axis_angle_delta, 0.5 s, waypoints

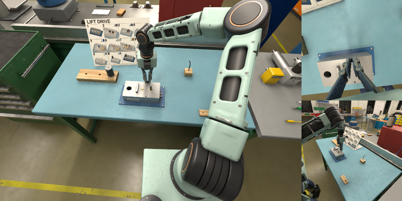R 521 171 96, 0 0 -100, 8 -100 0, 9. Base. Camera -10 137 693, 54 2 -84, 3 -100 0

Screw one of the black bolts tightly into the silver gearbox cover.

position: 0.0 0.0 -0.6; gripper: 0.0
base: 0.0 0.0 0.0
